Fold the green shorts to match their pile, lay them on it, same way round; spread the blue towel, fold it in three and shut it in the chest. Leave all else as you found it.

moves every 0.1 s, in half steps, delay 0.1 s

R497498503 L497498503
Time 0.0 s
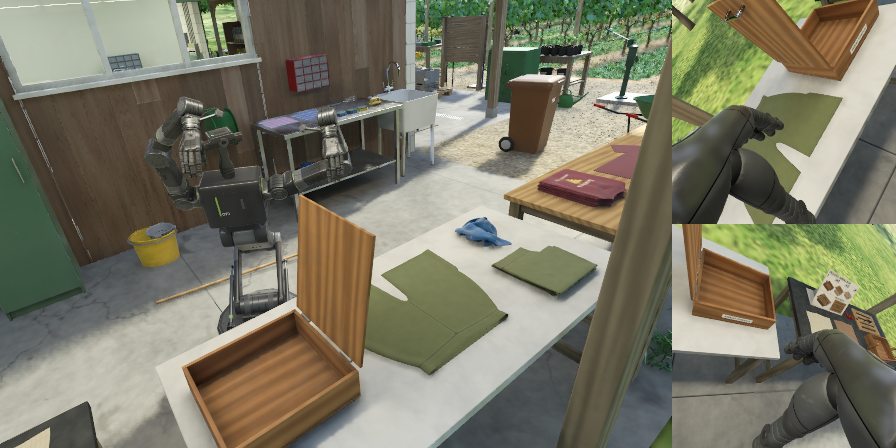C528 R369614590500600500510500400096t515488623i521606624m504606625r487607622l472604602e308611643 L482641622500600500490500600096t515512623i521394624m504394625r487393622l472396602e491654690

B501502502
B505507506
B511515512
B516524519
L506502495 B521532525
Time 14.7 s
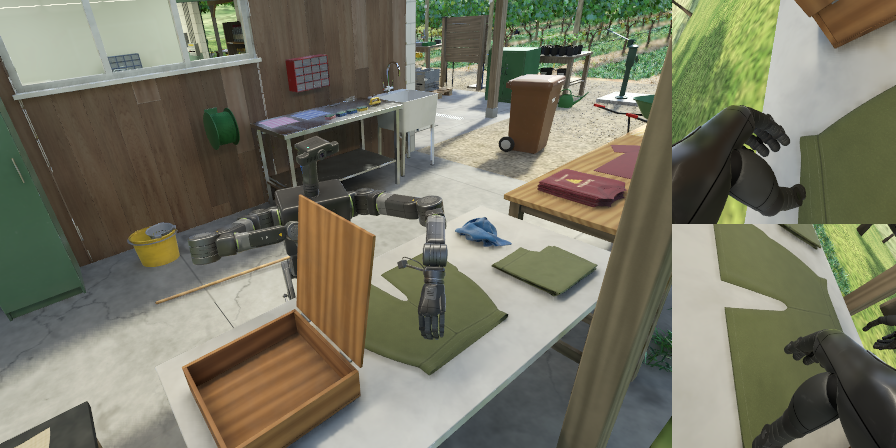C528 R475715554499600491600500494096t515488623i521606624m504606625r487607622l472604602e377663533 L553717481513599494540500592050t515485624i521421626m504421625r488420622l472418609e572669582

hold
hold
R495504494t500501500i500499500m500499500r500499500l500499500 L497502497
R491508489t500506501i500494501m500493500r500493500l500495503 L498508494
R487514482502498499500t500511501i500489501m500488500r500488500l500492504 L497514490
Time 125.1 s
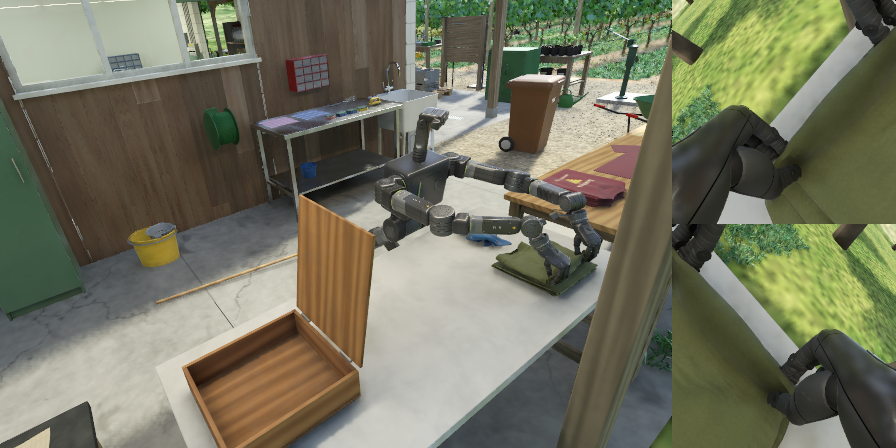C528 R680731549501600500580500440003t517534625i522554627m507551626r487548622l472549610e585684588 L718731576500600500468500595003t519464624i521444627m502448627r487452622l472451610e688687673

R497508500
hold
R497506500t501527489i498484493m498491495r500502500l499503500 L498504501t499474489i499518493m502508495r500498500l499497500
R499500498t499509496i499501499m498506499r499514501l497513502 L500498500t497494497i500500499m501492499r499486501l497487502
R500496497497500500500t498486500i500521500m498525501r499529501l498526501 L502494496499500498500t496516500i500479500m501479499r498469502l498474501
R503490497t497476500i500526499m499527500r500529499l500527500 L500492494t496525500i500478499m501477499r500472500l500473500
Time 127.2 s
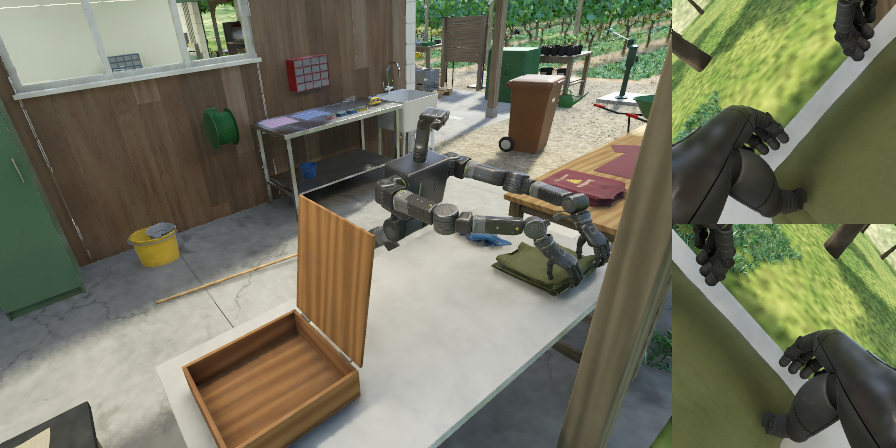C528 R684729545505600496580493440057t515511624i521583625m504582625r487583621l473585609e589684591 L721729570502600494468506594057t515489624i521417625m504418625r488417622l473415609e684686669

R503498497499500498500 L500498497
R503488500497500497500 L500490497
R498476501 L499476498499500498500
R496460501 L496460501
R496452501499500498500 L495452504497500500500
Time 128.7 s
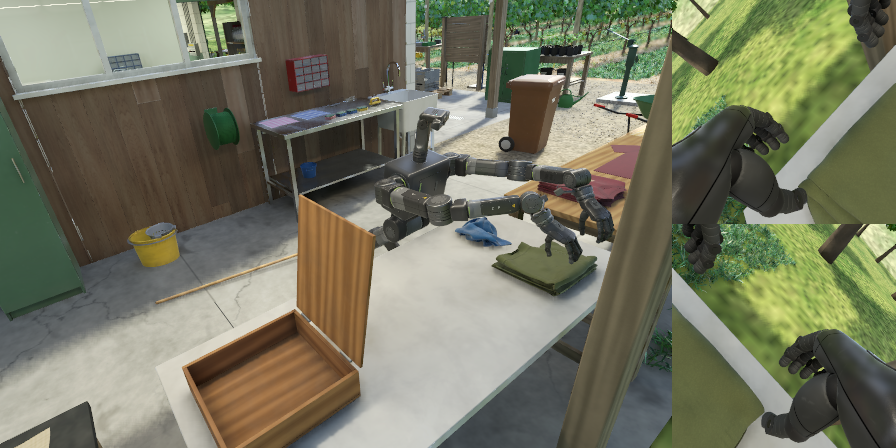C528 R677702547506600495580492440057t515511624i521583625m504582625r487583621l473585609e578670584 L721702577503600493467508594057t515489624i521417625m504418625r488417622l473415609e693673679

R440450528503500503500 L492448565504500502500
R441456530503500503500 L494456566
R442462531503498503500 L492460565504502502500
R445466531503496503500 L490466562504504502500
R448470534503494503500e453482488 L487468559504506502500
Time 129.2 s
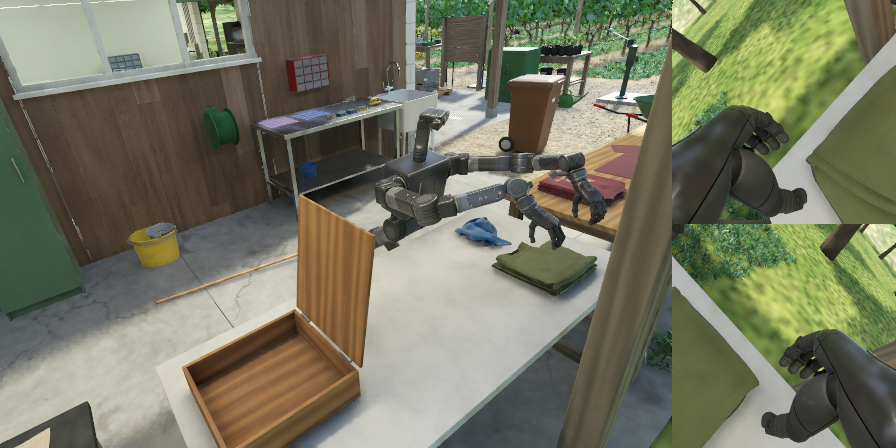C528 R663691553504600497580495440057t515511624i521583625m504582625r487583621l473585609e565666579 L719692592502600495468505595057t515489624i521417625m504418625r488417622l473415609e700671692

R449472536503494503500e454486489 L483470560503506500500
R447474540503494503500e457490490 L481472561501506502500
R447474543501494502500e457496490 L478474564501506502500
R448476544501494502500e457492492 L476474561503506503500
R448478544501494502500 L473476560504508502500
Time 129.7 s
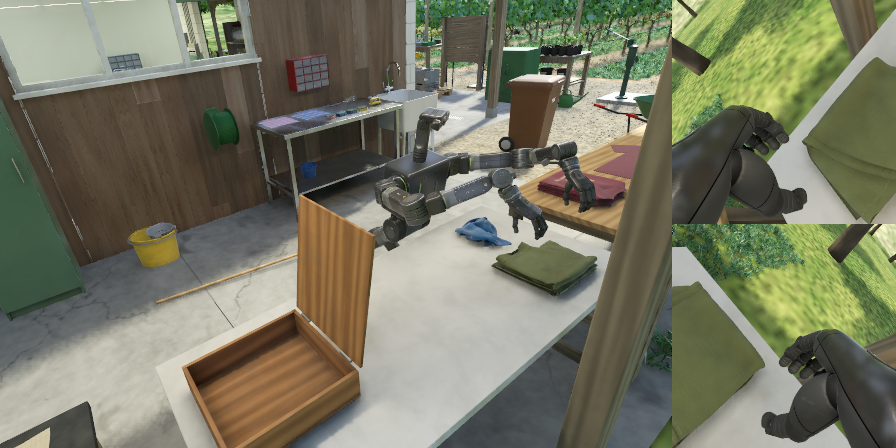C528 R652686562502600498583497444057t515511624i521583625m504582625r487583621l473585609e554663577 L716686606501600497472504596057t515489624i521417625m504418625r488417622l473415609e704670704

R448480544503494503500 L471480559
R450484546503494503500 L471482559503506500500
R454486545503494503500 L470484557503506500500e508494546
R457488545501494502500 L470486554503506500500
R457490542501494502500 L472490553503504500500
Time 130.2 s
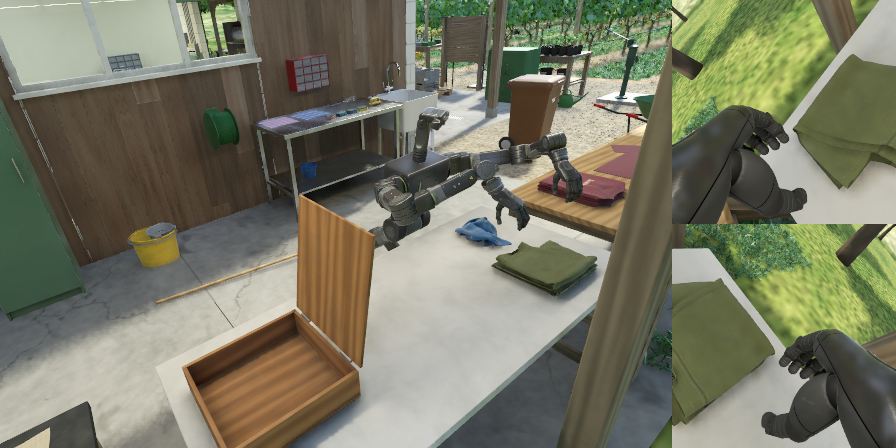C528 R640682573501600499585499448057t515511624i521583625m504582625r487583621l473585609e545663576 L709682620501600499477501597057t515489624i521417625m504418625r488417622l473415609e706669715

R459492541501496502500 L472492550501504502500
R462494538501496502500 L474494546501504502500
R465494536501496502500e477494501 L475496542501504502500
R472496529e480494501 L480496533503504500500
R483498517 L489496518
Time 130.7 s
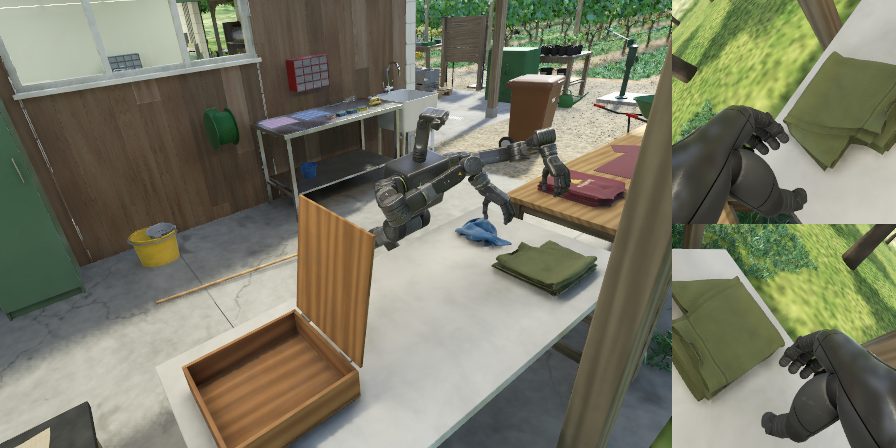C528 R632681582500600500587500451057t515511624i521583625m504582625r487583621l473585609e538662576 L704680631501600500480500598057t515489624i521417625m504418625r488417622l473415609e707670723

hold
hold
hold
hold
L497496503
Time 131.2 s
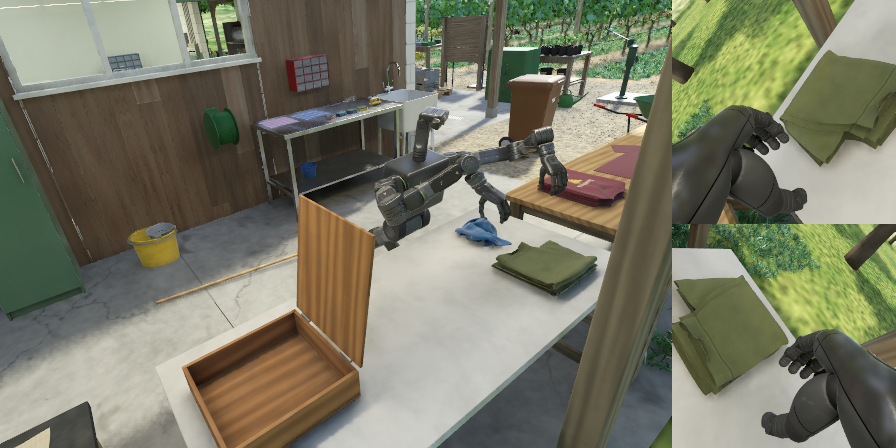C528 R631681583500600500587500451057t515511624i521583625m504582625r487583621l473585609e538662576 L703681632500600501481499598057t515489624i521417625m504418625r488417622l473415609e707670723

R497496503 L495496504
hold
R498496501
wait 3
B499500500
B494501499
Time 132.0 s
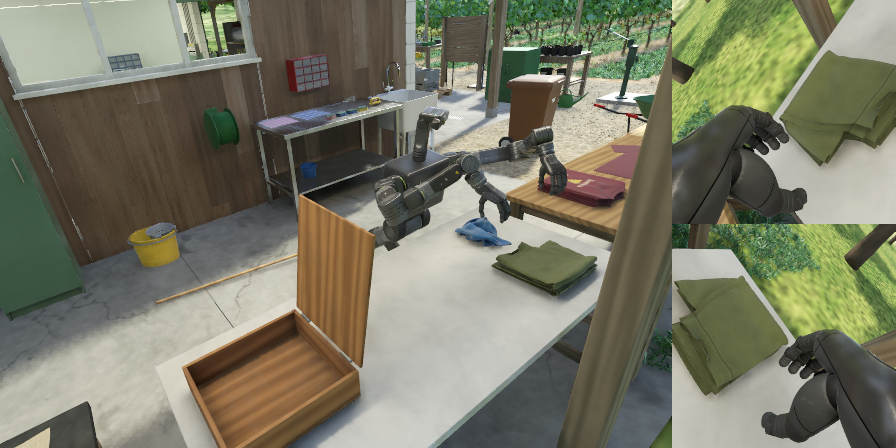C528 R631680583500600500587500451057t515511624i521583625m504582625r487583621l473585609e538662576 L703680632500600501481499598057t515489624i521417625m504418625r488417622l473415609e707670724

B483504498
B469507497
L493492511 B457510496
B448513495
B441515493
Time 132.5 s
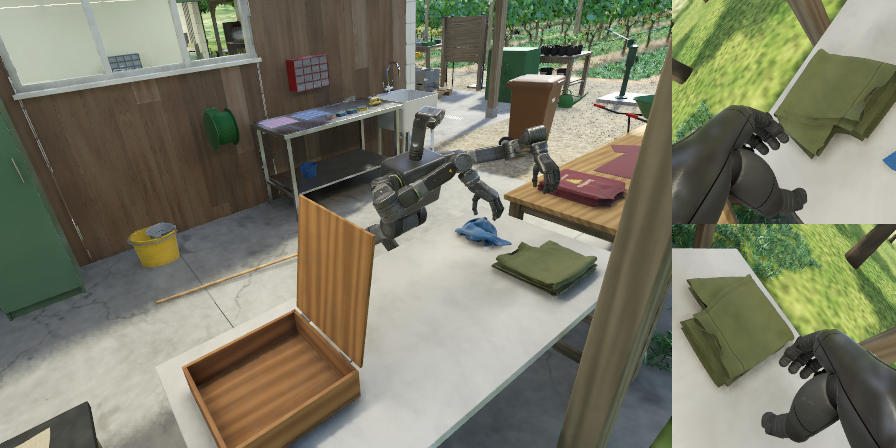C528 R623680595500600500587500450057t515511624i521583625m504582625r487583621l473585609e529661592 L696680644501600501482499598057t515489624i521417625m504418625r488417622l473415609e700669738

B436516493
B434516493
B435515493
B439514493
B446513494
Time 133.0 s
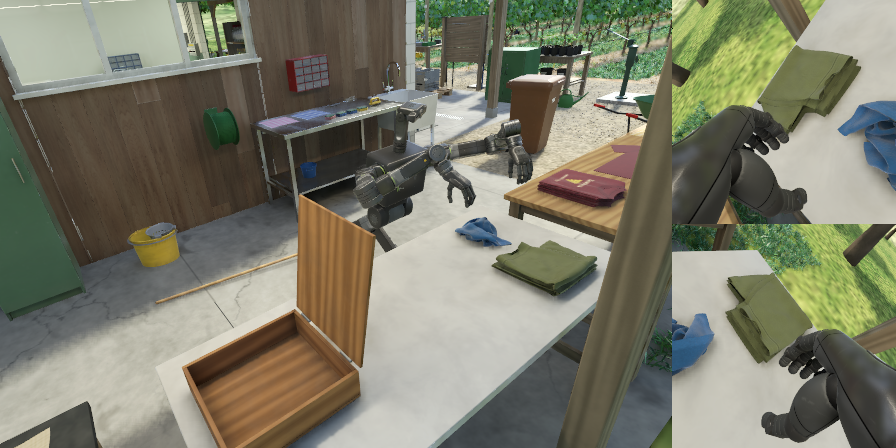C528 R606680625500600500586500448057t515511624i521583625m504582625r487583621l473585609e512662623 L680680672501600501485500599057t515489624i521417625m504418625r488417622l473415609e686670765

B454511495
B465509496
B477506498
B490503499
hold
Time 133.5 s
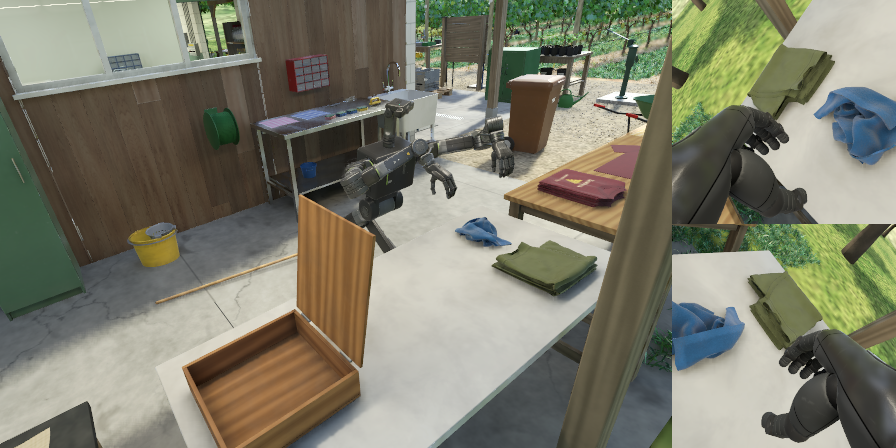C528 R597680643500600500585500447057t515511624i521583625m504582625r487583621l473585609e504662639 L671680689501600500486500599057t515489624i521417625m504418625r488417622l473415609e680670779

hold
hold
hold
hold
hold
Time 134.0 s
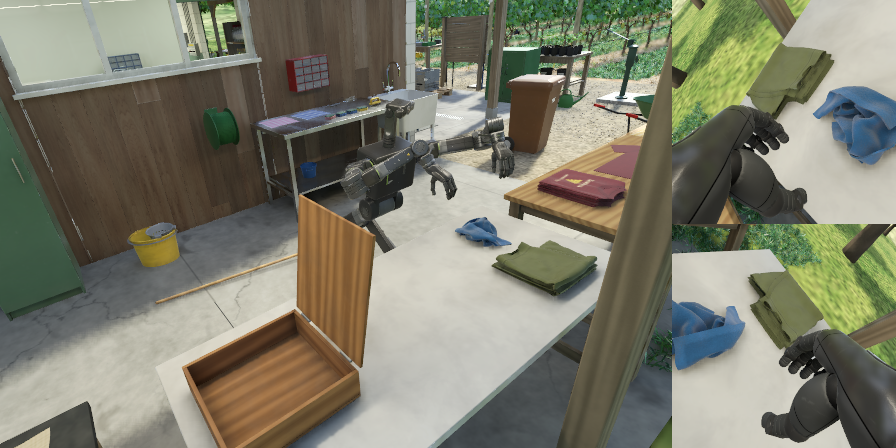C528 R597681642500600500585500447057t515511624i521583625m504582625r487583621l473585609e504662639 L672680687500600501486499599057t515489624i521417625m504418625r488417622l473415609e680670778

hold
hold
hold
hold
hold
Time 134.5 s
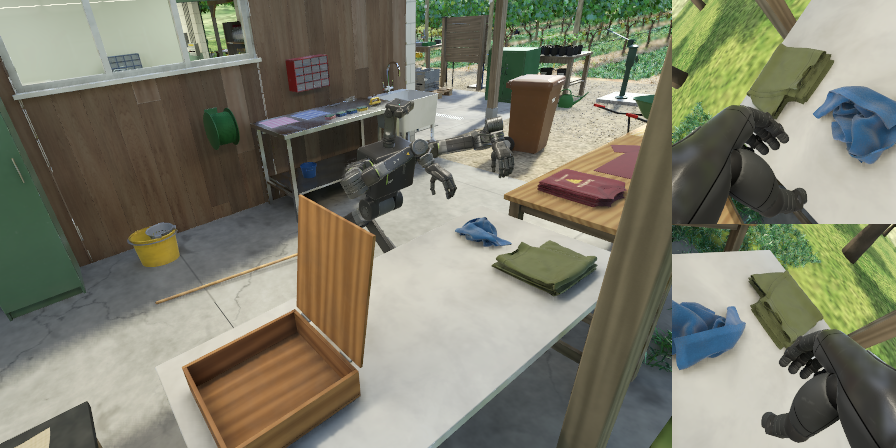C528 R597681642500600500585500447057t515511624i521583625m504582625r487583621l473585609e504662639 L671680688500600501486499599057t515489624i521417625m504418625r488417622l473415609e680670778

R502502511499500498500t500505500i500494500m500495500r500495500l500496500 L497502490500504500500t500499500i500501500r500503500l500503500
R508508519498500494500t501508500i500496500m500498500l500495500 L498508476500508500500t500493499i500504500m500502499
R515514529496498493500t500502500i500498500r500498500l500499500 L497516463499512498500t500498500i500503500m500502500r500502500l500501500
R516516531496498493500t500503500i500498500m500499500r500499500l500499500 L497518460499512498500t500494500i500503500m500502500r500501500l500500499
R517518535496498493500t501512499i500493500m500495500 L495520457499514498500t501487499i500507500m500505500
